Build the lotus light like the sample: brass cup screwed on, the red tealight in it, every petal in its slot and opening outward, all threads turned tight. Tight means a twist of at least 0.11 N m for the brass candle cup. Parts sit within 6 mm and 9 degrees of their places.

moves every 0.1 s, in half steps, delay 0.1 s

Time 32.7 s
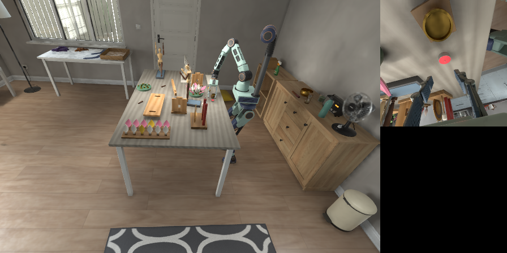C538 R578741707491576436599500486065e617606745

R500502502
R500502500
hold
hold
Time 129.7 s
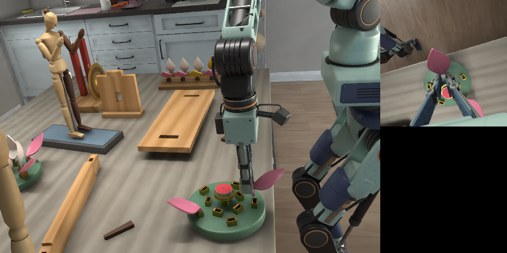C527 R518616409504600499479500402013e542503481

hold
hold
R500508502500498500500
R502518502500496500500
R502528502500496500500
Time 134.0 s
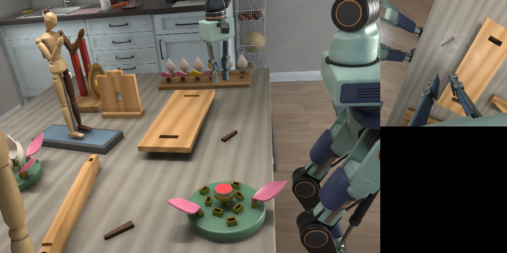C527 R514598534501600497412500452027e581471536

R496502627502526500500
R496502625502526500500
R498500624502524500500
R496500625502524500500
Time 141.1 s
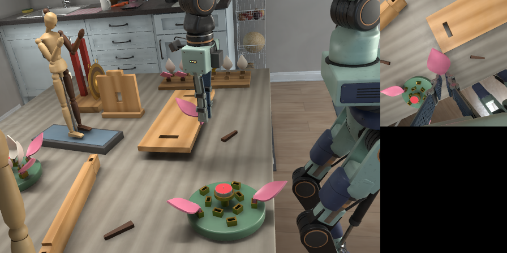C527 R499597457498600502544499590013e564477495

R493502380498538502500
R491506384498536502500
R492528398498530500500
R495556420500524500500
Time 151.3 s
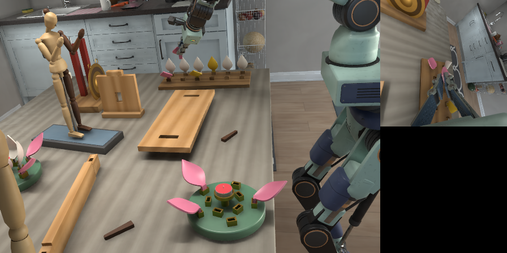C527 R479595614462566565496429570005e547489519

R504486472494484500500e550464537
R509492457492474498500
R512496439490462495500
R514496431488456495500
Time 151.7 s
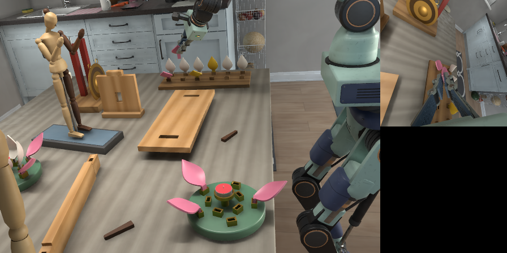C527 R480592607453569556484432571005e560480529

R513498425488454495500
R515498423488452493500
R515500421487450491500
R517500417487448491500
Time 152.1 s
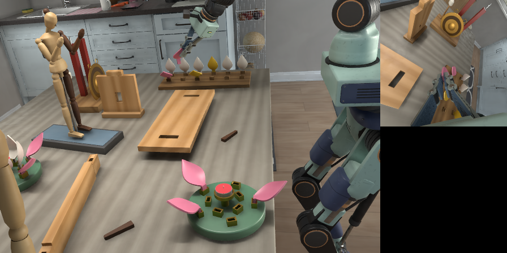C527 R484591591442575532457439567005e578474543

R522500398487438487500e561502550
R525496382487428485500e538500526
R526496372487426485500e510496497
R524498374491430487500e485494477
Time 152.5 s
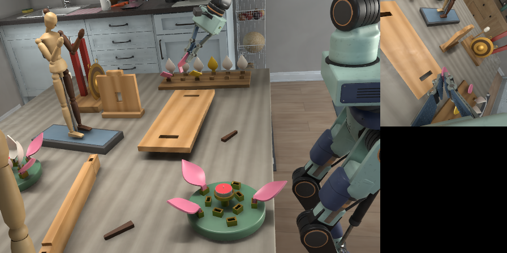C527 R488591569443582499426449544005e590473551

R524498374493432488500e472492462
R526498374495434490500e469492460
R526498372498438492500
R528498376500442496500
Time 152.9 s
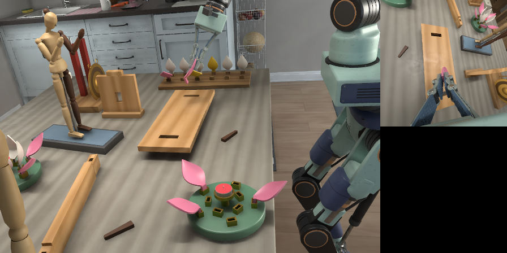C527 R494590542459586470410457502005e586471543

R528498378498446500500
R528498376496448502500
R525500380496452504500
R526500378494456506500
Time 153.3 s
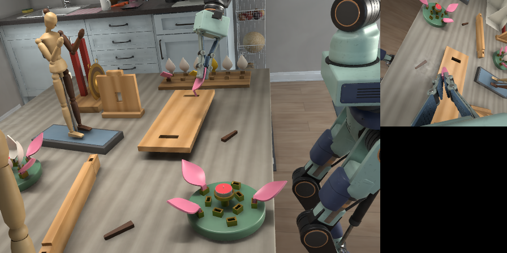C527 R501589515475586456416458465005e583471539

R527498380493460508500
R527498380491462511500
R525500382487464511500
R525500382485466511500
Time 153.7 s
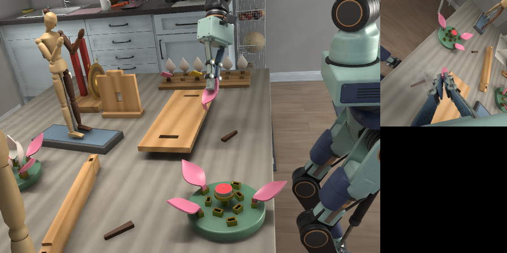C527 R507589488486583446434451443005e580471535

R527500382483468511500
R527500380483468511500e455528517
R525500380483468509500e443536518
R523510386482470507500
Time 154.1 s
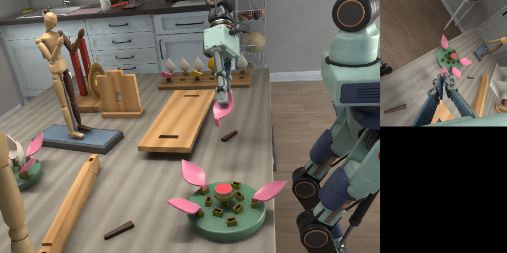C527 R513589461496575434455440434005e571475537

R520540409484476507500e420556503
R514568433488482505500
R506582468
R502582492498498500500
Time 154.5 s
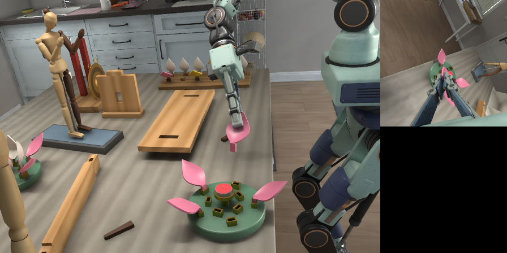C527 R518597440506567426471431434005e555487538

R500556502
R498534502
R498516502e495502488
Re499494486
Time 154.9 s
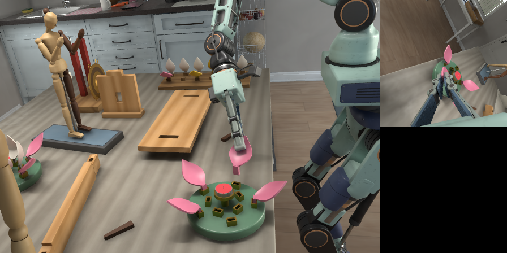C527 R518610439507566425472430435005e545498541

R500502500
hold
hold
hold
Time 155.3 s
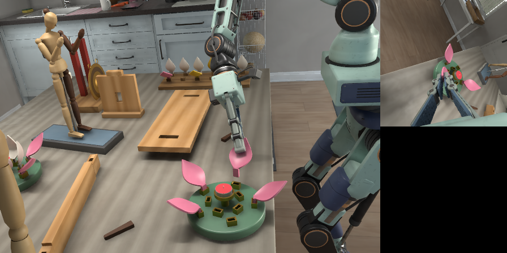C527 R518611439507567426472430435005e545498539

R498508500502500502500
R496518500
R496526498502500502500
R498528500
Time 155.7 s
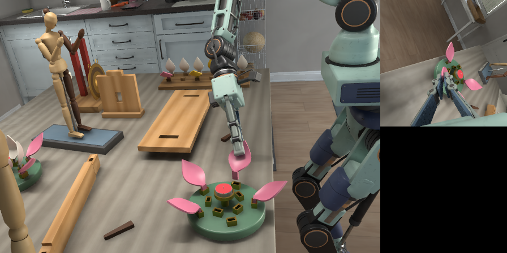C527 R517614439506567426472430434005e544499539

R500524500
R498518502
R498512502
hold
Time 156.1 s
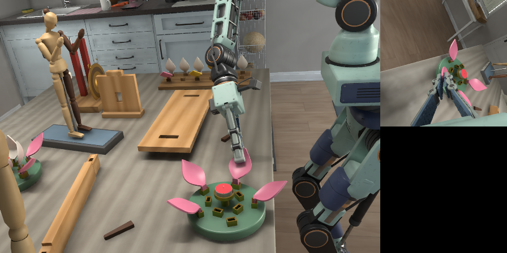C527 R517618439507567426473430434005e541503539

R498502502
R498502502
hold
hold
hold
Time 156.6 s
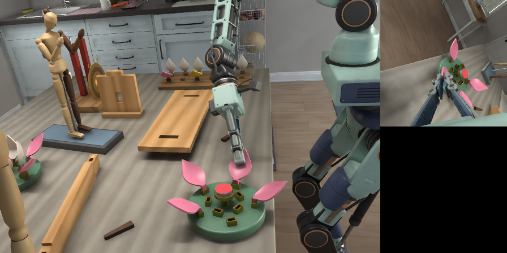C527 R517619439506567426473430434005e540504539

R498500502502500500524
hold
hold
hold
hold
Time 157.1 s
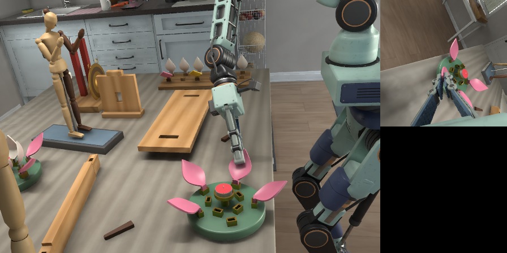C527 R517619439507567427473430433005e540504539

hold
hold
hold
R504494504
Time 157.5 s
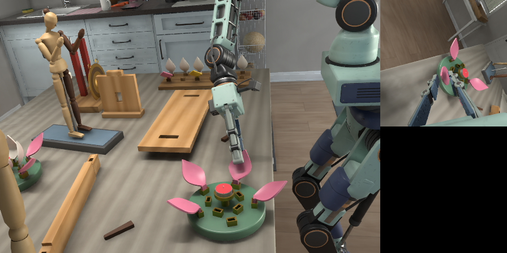C527 R517619439506568427473431433030e540503539

R509486513
R514466525
R518440535
R514420535500504500500e569430512
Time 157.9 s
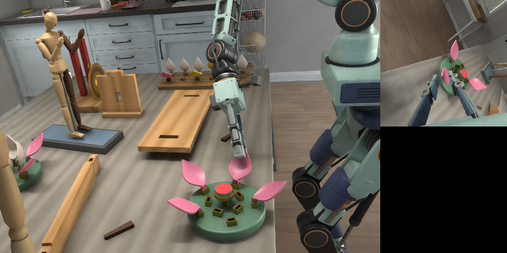C527 R519615442506568427473431433030e544499540

R504406528498506500500e580426501
R487420545498518498500e579438507
R469454578496534494500e570464534
R457480609492546495500e564486556
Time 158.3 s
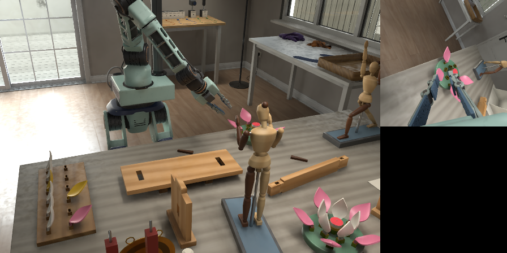C528 R545657592562568539572431507030e446543579

R423494398509550496500e415498515
R424500400509552496500
R424502400507552495500
R423502398505550496500
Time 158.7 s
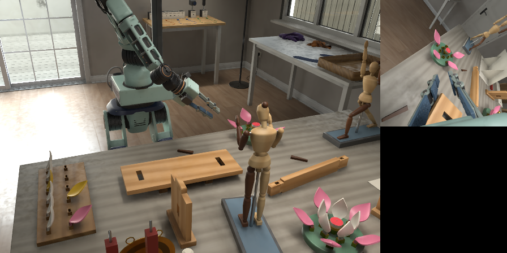C528 R529654571575564518567429476030e428541584

R422500399505550496500e424514518
R424502400505552496500e421524517
R422502399504552493500e416532516
R427500404504550493500e413542515
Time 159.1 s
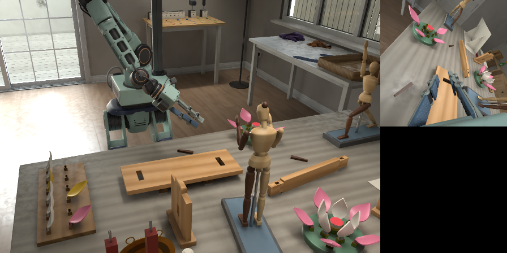C528 R512654548579561490549429450030e411544588

R431500409501546494500e415548514
R435500418501542494500e464518512
R430500410501546494500e519480508
R424498400499552493500
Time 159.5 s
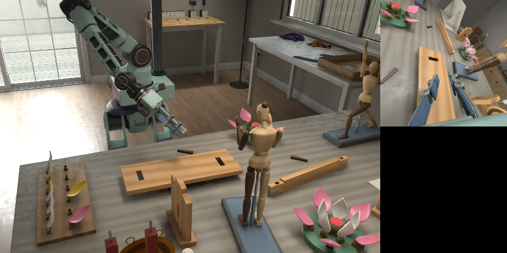C528 R497654528574557465525428435030e396552591

R420498396499552493500
R416496394497552494500
R417496397497554494500
R421498398497554494500
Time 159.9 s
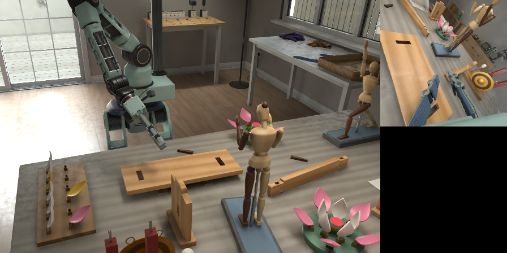C528 R480654506559554439495428431030e406546589

R421496398494554494500
R419496397494554494500
R419496397494554494500e550512461
R421498398494554494500e550520457
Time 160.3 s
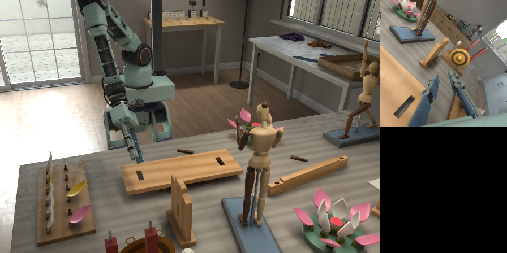C528 R462654484533549419465427441030e416546582

R423506402493552496500e554528450
R432520411493548496500e553540444
R451548435494536499500e536556442
R472568463496522500500
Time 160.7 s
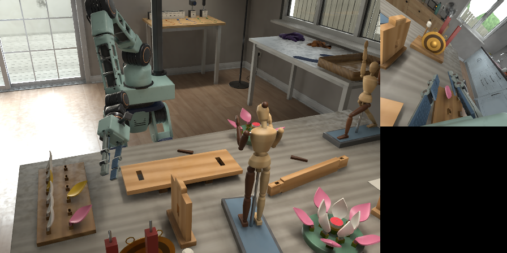C528 R445657463502545411443427461030e425553572

R489558483
R500534496
R502518501
hold
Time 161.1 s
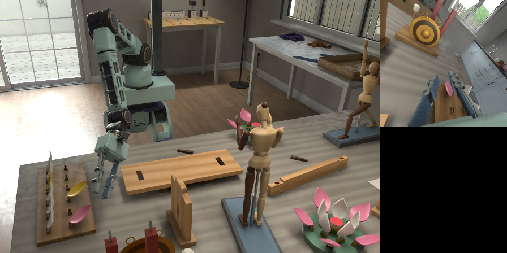C528 R441669458494544410440427468030e427564563

R501502498
R500500500
hold
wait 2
R495506497
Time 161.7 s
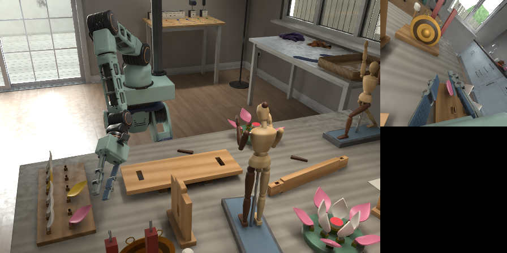C528 R441670458494544410440427468030e427564563

R488514493
R474526489500502500500
R466536484
R460540481
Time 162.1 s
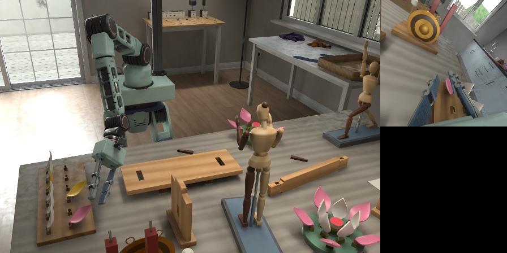C528 R438674456493544410440427469030e426567562

R461538484501500498500
R473526490e479526493
R485516494500502500470e486516497
R493508496
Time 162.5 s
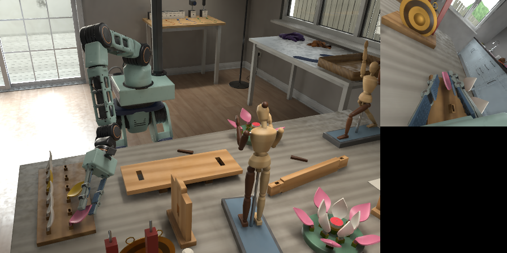C528 R430681453493544411439427469030e421575559

hold
R498500499
R500502500
hold
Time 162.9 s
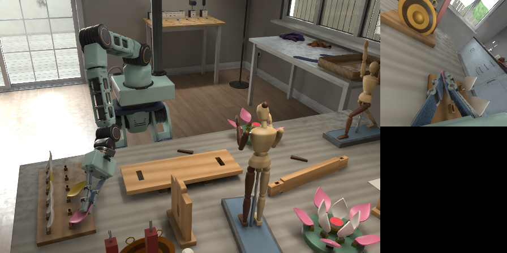C528 R430682452492544411439427469006e420576559

hold
R500486500
R500468500
R500436500500500500500
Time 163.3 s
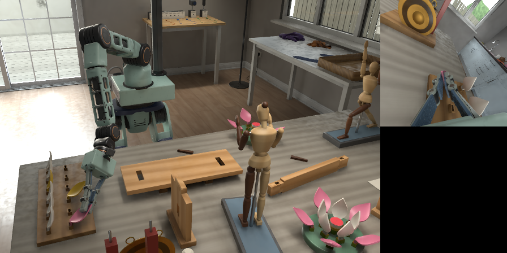C528 R430680452493544411439427469005e420575559

R500416500
R504402502
R510400510e518426546
R537422533503500504500e533430545
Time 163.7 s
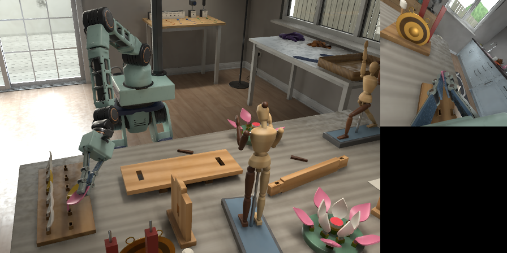C528 R430661453493545411439427469005e423562566

R565448557504500505500
R586476573506500506500
R593494581506502506500
R593502581506502506500e565466528
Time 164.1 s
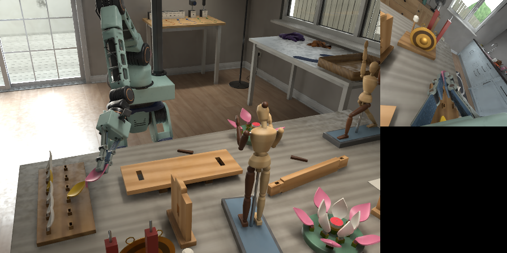C528 R445651466492547412441427466005e433548575

R594502582508500506500e559472529
R592502583508500506500e559474529
R593502584508500506500e559478529
R596502583507500508500e557482528
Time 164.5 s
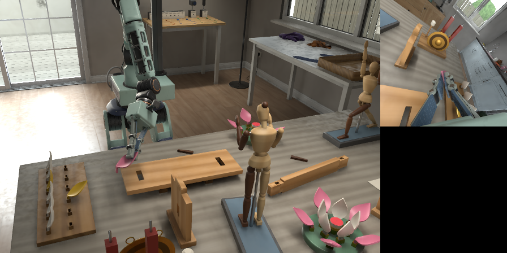C528 R465651484489551415444426462005e447541582

R593502581505500507500
R593504584506500506500
R593502584506500506500
R593502584504498505500
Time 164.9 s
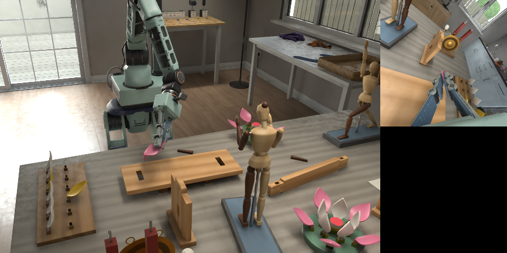C528 R485651503487554417448425459005e459537588

R593502584504498502500e542500518
R592502583504498502500e540504515
R590502582504498502500e545506513
R595500585502496501500e549508515
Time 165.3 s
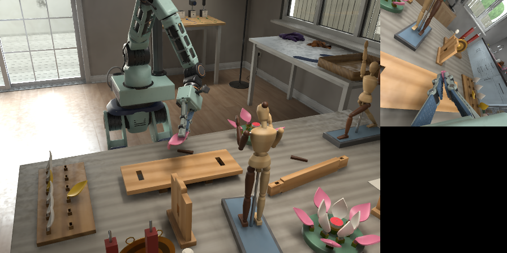C528 R505651522487556418451425456005e469537593

R593500584500496500500e550512513
R591500585500496500500
R589500584501494498500
R591500585499494497500
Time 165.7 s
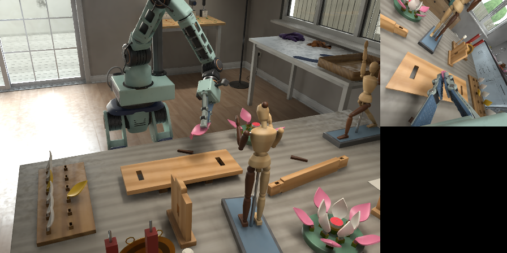C528 R526651541489556418452425455005e480540596

R589500584499494497500
R592500586497494496500
R591500585497492494500
R588500586497492494500e554530522
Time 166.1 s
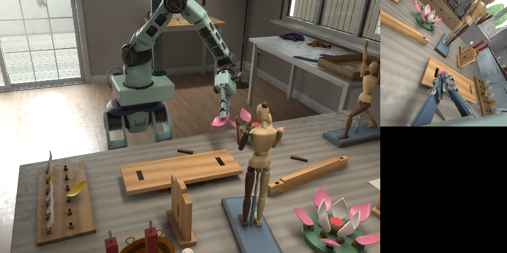C528 R546651560494556417452426453005e493545601

R588500586497492494500
R590500587498492492500
R588500586496490491500
R589500588496490491500
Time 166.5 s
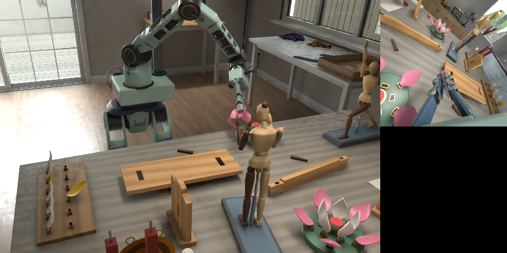C528 R565651579502554416451427452005e505552607

R591500589495490493500
R591500589496490491500
R586500585494490490500
R588498586494490490500
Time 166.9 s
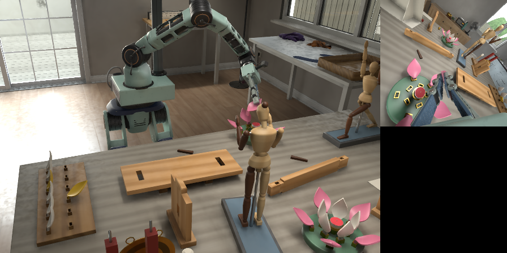C528 R585651599510550414449428452005e517561619

R586502585496490491500
R579522577498490492500
R566544563497490494500
R544568542
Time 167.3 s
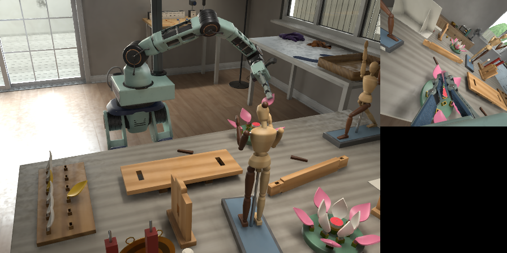C528 R602654617518547414448430451005e527574633

R519580519497496496500
R505564503
R501538498
R501518498
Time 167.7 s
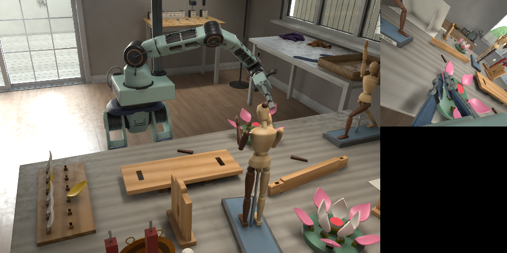C528 R606668621521545413448430451005e532588640

R501508498
R500504500
hold
hold
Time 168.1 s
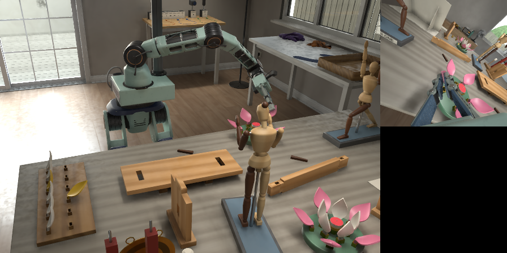C528 R607670621521545413448430451005e532589640

hold
R498510499502498501500
R498522499504496502500
R500530500504496502500
R502532501504496502500e505518491
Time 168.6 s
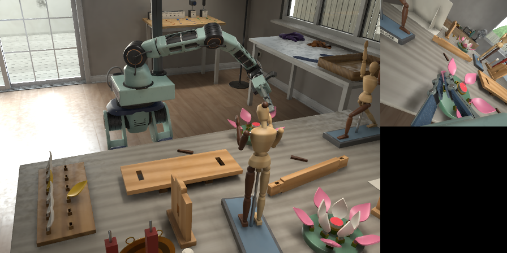C528 R606672621522547414449430449005e532589639

R500526500
R498518499
R500510500
R500506500
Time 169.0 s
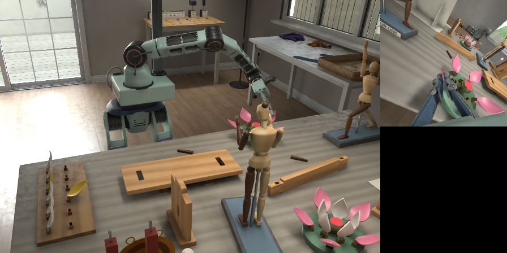C528 R606678621523548415451431447005e533593638

R500502500
R500502500
hold
hold
R500502500500500500524
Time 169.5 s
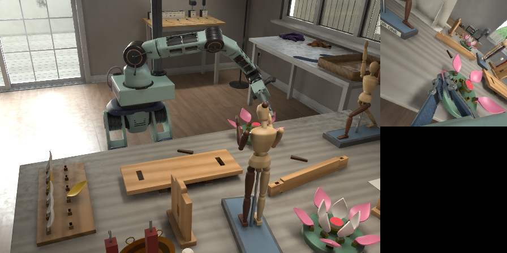C528 R607679621523548415451431448005e533594639

hold
hold
hold
hold
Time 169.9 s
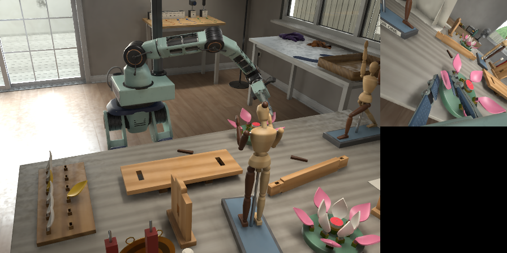C528 R606679621523548415451430448030e533594639

hold
R504494502
R511484508
R522466519
R529444527
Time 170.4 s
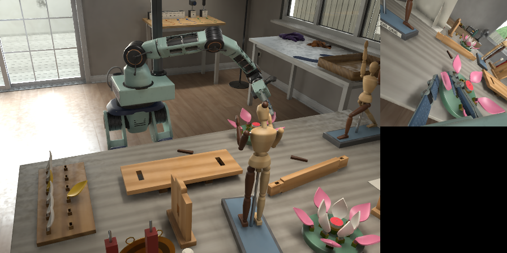C528 R608677622523548415451431448030e533593639

R526420523
R511404508
R484408483504502502500
R452428454508506502500
